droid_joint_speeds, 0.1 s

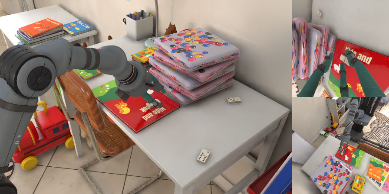R joints 10 -25 30 87 -16 28 -137, 784 104 54, 63 10 -77, -34 -86 -39, 48. Torso joints 465. Base. Camera 306 -511 653, 46 65 -61, 82 -57 0

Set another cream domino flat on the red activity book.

[-0.02, 0.23, -0.17, 0.19, 0.45, -0.08, 0.65, 0.57, 0.003, 0.000, 0.000, 0.00]
